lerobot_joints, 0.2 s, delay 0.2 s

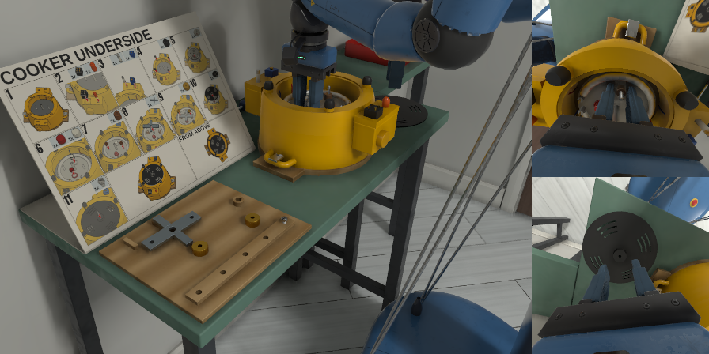R joints 18 -17 109 0 -92 -37, 320 -292 74, 0 0 -100, -34 94 0, 42. L joints -34 10 85 1 -95 -67, 426 -18 97, -1 -1 -100, 98 -18 -1, 24. Torso joints 785. Base. Camera 88 841 520, 38 -75 -54, -89 -45 0
{"right_j1.pos": 17.6, "right_j2.pos": -16.5, "right_j3.pos": 108.8, "right_j4.pos": -0.1, "right_j5.pos": -92.0, "right_j6.pos": -37.4, "right_grip.pos": 44, "left_j1.pos": -33.7, "left_j2.pos": 9.9, "left_j3.pos": 85.0, "left_j4.pos": 0.6, "left_j5.pos": -95.2, "left_j6.pos": -66.7, "left_grip.pos": 25, "t1.pos": 784.8, "forward.pos": 0.0, "left.pos": 0.0, "turn_left.pos": 0.0}

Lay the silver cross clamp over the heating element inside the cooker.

{"right_j1.pos": 17.6, "right_j2.pos": -16.6, "right_j3.pos": 108.8, "right_j4.pos": -0.1, "right_j5.pos": -92.0, "right_j6.pos": -37.4, "right_grip.pos": 44, "left_j1.pos": -33.2, "left_j2.pos": 9.8, "left_j3.pos": 91.0, "left_j4.pos": 0.6, "left_j5.pos": -101.0, "left_j6.pos": -67.0, "left_grip.pos": 25, "t1.pos": 784.9, "forward.pos": 0.0, "left.pos": 0.0, "turn_left.pos": 0.0}
